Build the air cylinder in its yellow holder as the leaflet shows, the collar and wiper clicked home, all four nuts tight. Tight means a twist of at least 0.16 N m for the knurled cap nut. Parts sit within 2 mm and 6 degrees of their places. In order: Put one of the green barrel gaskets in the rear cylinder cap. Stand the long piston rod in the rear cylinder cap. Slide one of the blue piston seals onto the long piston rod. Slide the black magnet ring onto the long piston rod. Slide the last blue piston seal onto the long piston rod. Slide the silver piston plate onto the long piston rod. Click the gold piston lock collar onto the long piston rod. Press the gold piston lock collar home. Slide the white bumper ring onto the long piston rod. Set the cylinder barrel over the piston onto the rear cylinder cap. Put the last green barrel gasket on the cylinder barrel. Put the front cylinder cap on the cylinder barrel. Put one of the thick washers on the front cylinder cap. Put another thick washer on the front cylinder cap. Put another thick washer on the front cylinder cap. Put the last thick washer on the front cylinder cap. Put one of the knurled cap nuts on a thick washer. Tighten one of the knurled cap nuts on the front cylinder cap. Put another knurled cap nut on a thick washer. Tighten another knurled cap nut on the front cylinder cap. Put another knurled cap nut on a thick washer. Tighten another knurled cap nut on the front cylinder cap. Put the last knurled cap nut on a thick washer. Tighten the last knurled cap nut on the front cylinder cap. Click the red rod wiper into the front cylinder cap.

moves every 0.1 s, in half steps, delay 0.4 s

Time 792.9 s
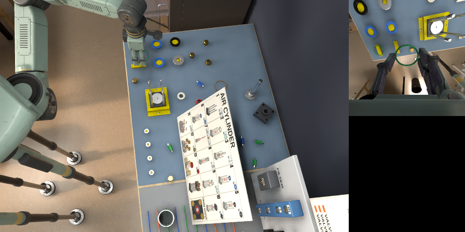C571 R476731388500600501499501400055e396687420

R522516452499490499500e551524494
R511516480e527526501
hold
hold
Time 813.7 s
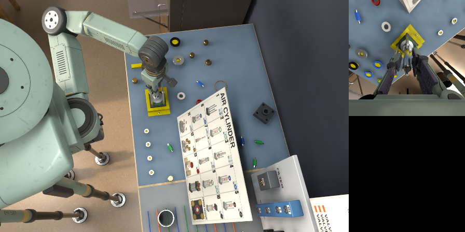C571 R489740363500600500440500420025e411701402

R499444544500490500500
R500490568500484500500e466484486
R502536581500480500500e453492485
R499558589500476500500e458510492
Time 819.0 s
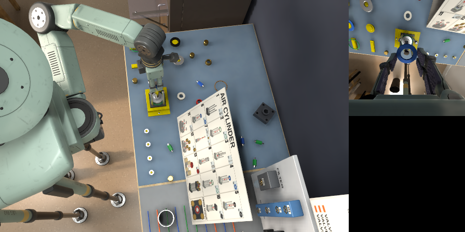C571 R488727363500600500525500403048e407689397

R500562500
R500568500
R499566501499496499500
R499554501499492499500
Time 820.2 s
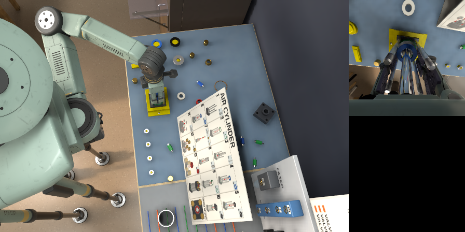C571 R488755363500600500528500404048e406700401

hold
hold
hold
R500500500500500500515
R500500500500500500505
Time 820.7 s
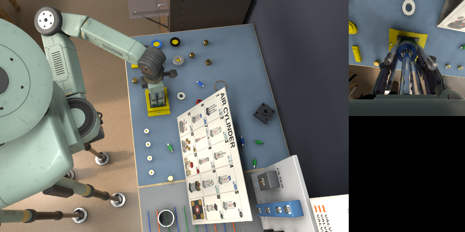C571 R487755363500600500528500404048e405700401

hold
hold
hold
hold
R500474500500508500509
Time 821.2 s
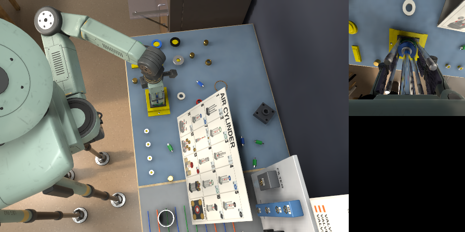C571 R487755363500600500528500404053e405700401

R500446500500514500500
R500418500
R500404500500504500500
R500396500
R499404501501506501488
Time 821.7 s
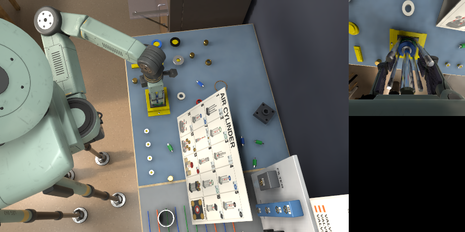C571 R487750363500600500523500403060e406698400

R499430507501530501500
R497460514504560501500
R497486523506582500500e504518510
R497498525507590499500e483504497
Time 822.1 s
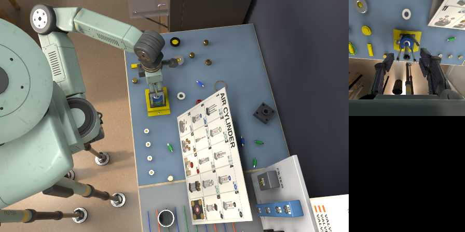C571 R487729363501600500520500402062e406690397

R494504525508594497500e472500492
R494504525510596496500e467508493
R494504525507598496500e465512493
R496504524506594494500e463518495
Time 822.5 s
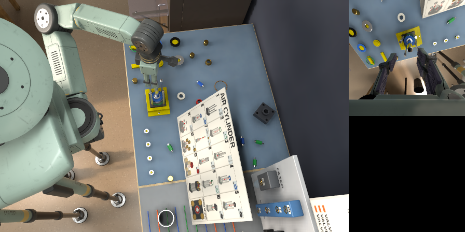C571 R486724367502600504461505408050e407693399

R496502524504594493500e463520495
R494502523503596492500e462522493
R494504523501596493500e463520492
R496504521500594492500e469518492
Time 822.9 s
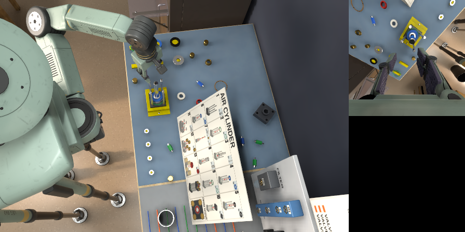C571 R485725373510599505411511455050e400695397

R496506524499598493500e477522497
R494510523499596493500e486520500
R494522523496594493500e490520501
R494536523496594493500e493518501
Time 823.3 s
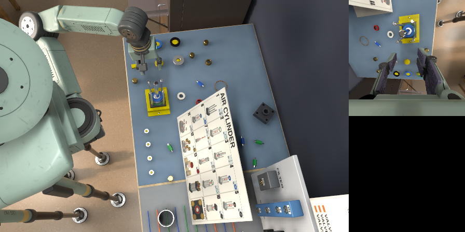C571 R484726378516599496404517522050e393700396

R494560523494588494500e503542511
R496584518496578496500e513572521
R497602511497556497500
R497604506499530499500
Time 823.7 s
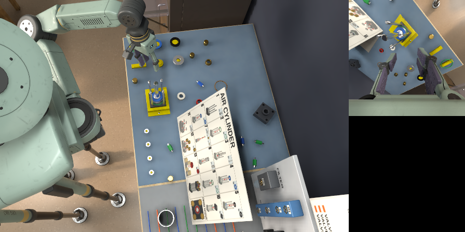C571 R483730382514598484434522572050e391704396

R499588501500512500500
R500564500
R500534500
hold
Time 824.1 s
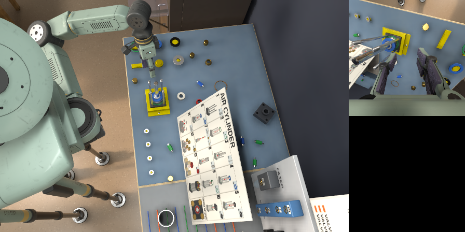C571 R482750385508597476469526592050e392720399

hold
hold
hold
R503510492
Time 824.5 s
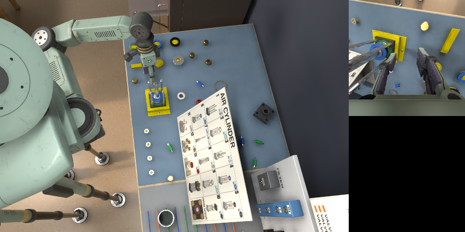C571 R482759385508597476470525592050e391726399

R504520484
R506526480
R504522482
R503512486
R504504490e500494500
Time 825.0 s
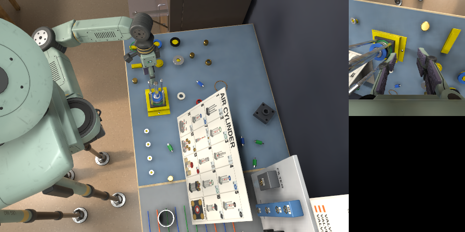C571 R483761383508597476470525592050e391727399

R504500493
R503500492
R501500490
R501500493
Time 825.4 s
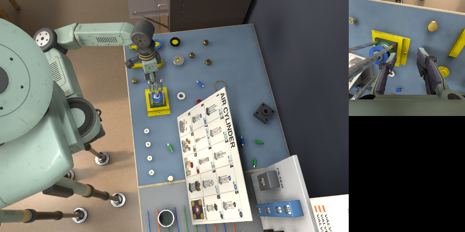C571 R484764380508597476470525592050e392728399

R501496496
R501492499
R501490499
R499490501
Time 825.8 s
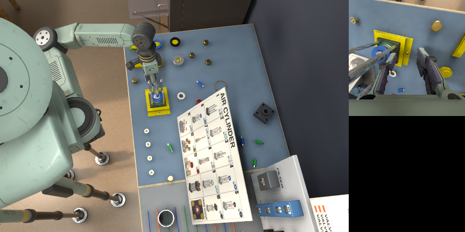C571 R484764378508597476470525592050e392727400

R496490513
R493492521
R494494517
hold
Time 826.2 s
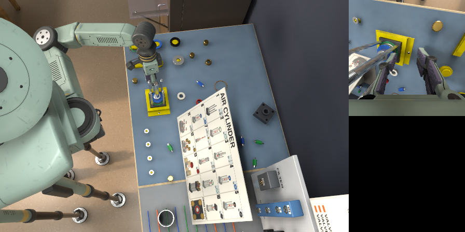C571 R484762378508597476470525592050e393726400

hold
hold
R507500518503486500513
R517500540506470503500
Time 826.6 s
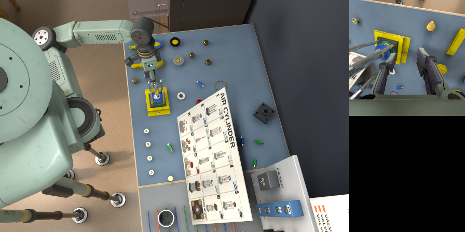C571 R483761381508597476470525592050e392726399

R530498563507450504500
R537496579509436506500
R540496593510426507500
R540496596511424508500
R544496597510422510500
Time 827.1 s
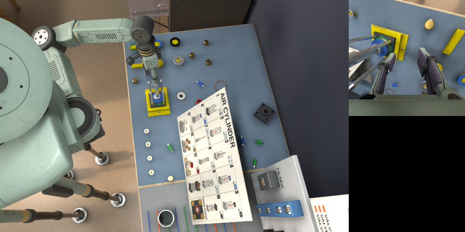C571 R486761386510597480457523587061e393723400

R544496597507422510500
R541496597506422511500
R543496599504422513500
R540496590503428511500
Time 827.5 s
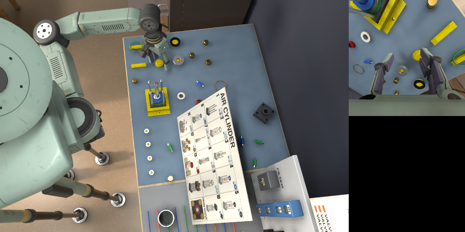C571 R494760406511599492417514554063e400715402

R534498582501434510500
R524510558501452507500
R514520531501474504500
R507516513501488501500
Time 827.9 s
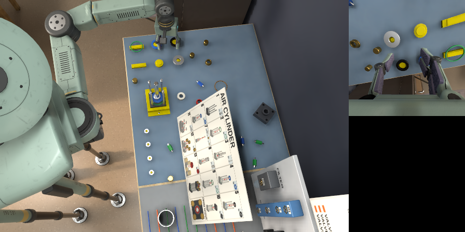C571 R504759428504600499400504496063e415708405

R501506504
hold
hold
R503522500
